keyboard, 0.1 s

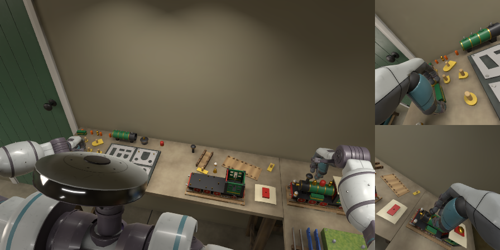R 558 858 711, 0 100 0, 20 0 98, 13, tips 22 41 153, 34 75 155, 9 74 154. L -607 1082 1031, -2 99 17, 11 17 -98, 66, tips 21 -15 153, 34 -101 154, 9 -101 154. Base. Camera 1115, 0 64 77, 100 -1 0

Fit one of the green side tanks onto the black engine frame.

L> f2 s1
